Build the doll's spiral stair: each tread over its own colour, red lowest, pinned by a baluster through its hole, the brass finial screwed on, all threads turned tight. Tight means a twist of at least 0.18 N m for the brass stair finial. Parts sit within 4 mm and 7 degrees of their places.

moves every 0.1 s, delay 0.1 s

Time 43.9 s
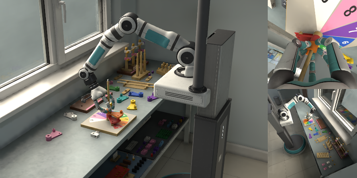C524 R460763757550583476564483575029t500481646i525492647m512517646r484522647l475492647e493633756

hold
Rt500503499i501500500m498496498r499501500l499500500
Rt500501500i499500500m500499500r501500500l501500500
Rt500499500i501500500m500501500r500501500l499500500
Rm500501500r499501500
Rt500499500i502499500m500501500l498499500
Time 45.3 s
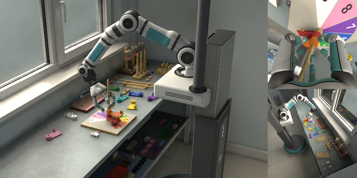C524 R457755759550583477564483575059t500463646i537488647m522530647r477531647l463488647e495629755

R480481513501501500500
R486487525503504501500
R495493537506507503500
R507499545509510505500
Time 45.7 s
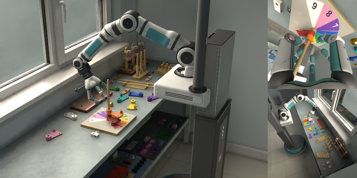C524 R451749769547585478568481571059t500463646i536488647m522530647r477530647l464488647e495630760

R517503548510512506500
R524506546510513507500
R527507543510512508500
R530508539510512508500
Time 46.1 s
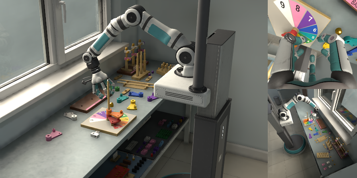C524 R459752789534592483582479553059t500463646i536488647m522530647r478530647l464488647e503622768

R532509536510512509500
R535510534509512509500
R537510531508513509500
R540511529508513510500
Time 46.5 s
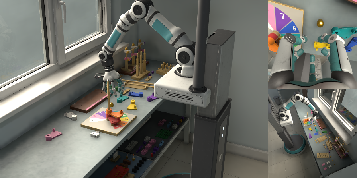C524 R473757805519598490593485534059t500463646i536488647m522530647r478530647l464488647e513615775

R542513527507513510500
R542515523506513508500
R539517519505512507500
R532517513504509506500
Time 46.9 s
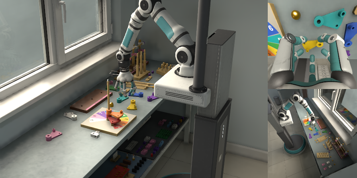C524 R490764815505600497599496514059t500463646i536488647m522530647r478530647l464488647e523612783

R524516508503506504500
R514513504502504502500
R507509501501502501500
R502504500
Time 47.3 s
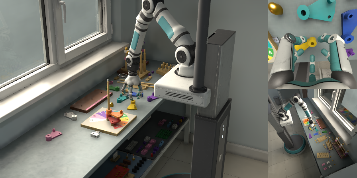C524 R497770818500600500600500507059t500463646i536488647m522530647r478530647l464488647e525614787

hold
hold
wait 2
R501503499t500501500i498501500m499499500r501499500l502501500
R500508499t500505500i495502500m497496500r503496500l506502500
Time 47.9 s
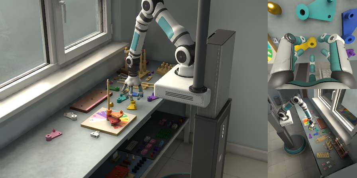C524 R497770818500600500600500507059t500463646i536488647m522530647r478530647l464488647e524615788

R500513499500499501500t500508500i492503500m495493500r505493500l508503500
R500515500t500510500i490503500m493491500r507491500l510503500
R501514500t500511500i489503500m493491500r507491500l511503500
R500509500t500511500i489504500m493490500r507491500l511503500
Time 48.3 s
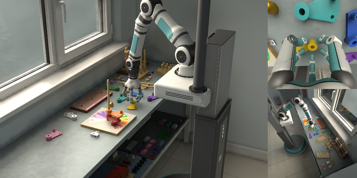C524 R497776818499600500600501508040t500472647i527491647m517523647r483523647l473491647e522619790

R501504499t500506500i494502499m496495499r504495499l504501499
Rt500504498i494502497m496494497r504494497l507502497
R501500500t500506496i491503495m493491494r506492495l510503495
Rt500508495i489503494m492489493r507491494l512504494
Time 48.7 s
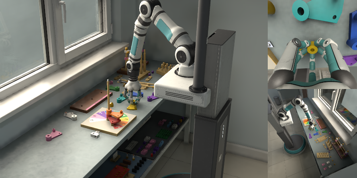C524 R497778817499600500600501508028t500479647i521493647m513518647r487517647l479493647e522620791

Ri490503495
R501498500
R500492499t500507497
R499483497500498500500l510505495
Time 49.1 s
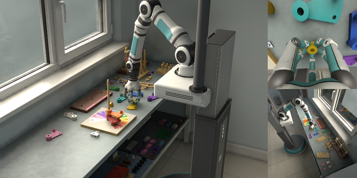C524 R497777818499600500600501508026t500479646i520494646m513517646r488516646l480493646e522619790

R496472491500493500500
R492464484500488500500
R489461480500484500500
R489463479500482499500
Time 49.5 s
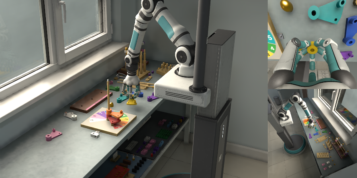C524 R493763812499600500597501524026t500479646i520493646m513517646r488516646l480493646e525608781

R489466479500482500500
R489468480499482500500
R490469480499483500500
R490470481500483500500
